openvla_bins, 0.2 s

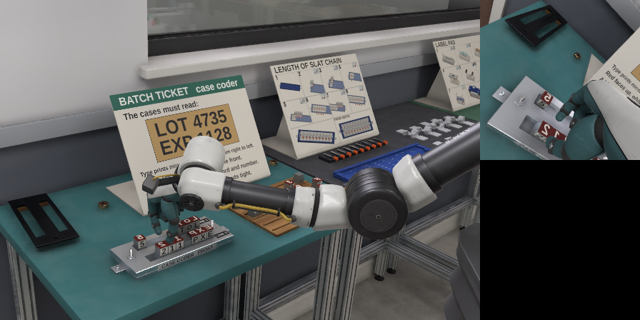R -156 150 1112, -5 92 39, -67 -32 67, 13, tips 15 27 124, 15 67 125, 7 42 70, -10 40 62, -22 40 57. Base. Camera 637, 5 -92 -38

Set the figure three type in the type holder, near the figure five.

145 116 142 134 98 111 35 128 128 128 128 128 128 127 128 129 128 128 128 129 128 129 128 128 128
